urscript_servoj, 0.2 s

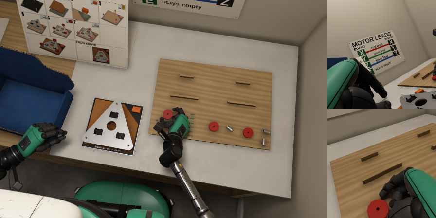R joints -7 44 -27 114 -13 -46 119, 461 -215 26, 50 48 -72, 69 -72 0, 29, tips 15 17 124, 15 77 126, 6 44 75, -10 40 66, -22 39 59. L joints -7 84 -48 131 -113 -33 172, 314 130 133, 43 -63 -65, -59 34 -73, 0, tips 15 -36 125, 16 -57 125, 6 -44 74, -10 -40 66, -22 -39 60. Torso joints 365. Base. Camera 124 -239 1146, 30 4 -95, 12 -99 0
servoj([-0.1219, 0.7730, -0.4694, 1.9902, -0.2243, -0.8028, 2.0856]) # right
rq_move(179) # right
set_thumb([0.015, 0.017, 0.124]) # right
set_index([0.015, 0.077, 0.126]) # right
set_middle([0.006, 0.044, 0.075]) # right
set_ring([-0.010, 0.040, 0.066]) # right
set_little([-0.022, 0.039, 0.059]) # right
servoj([-0.1304, 1.4683, -0.8387, 2.2804, -1.9674, -0.5733, 2.9995]) # left
rq_move(255) # left
set_thumb([0.015, -0.036, 0.125]) # left
set_index([0.016, -0.057, 0.125]) # left
set_middle([0.006, -0.044, 0.074]) # left
set_ring([-0.010, -0.040, 0.066]) # left
set_little([-0.022, -0.039, 0.060]) # left
set_torso([0.365])
set_base([0.000, 0.000, 0.0000])

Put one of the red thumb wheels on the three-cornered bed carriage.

servoj([-0.1208, 0.7668, -0.4712, 1.9806, -0.2293, -0.7978, 2.0859]) # right
set_thumb([0.015, 0.016, 0.124]) # right
set_ring([-0.010, 0.040, 0.067]) # right
set_little([-0.021, 0.039, 0.059]) # right
servoj([-0.1300, 1.4681, -0.8387, 2.2798, -1.9680, -0.5732, 3.0003]) # left
set_thumb([0.015, -0.036, 0.124]) # left
set_base([0.000, 0.000, -0.0001])
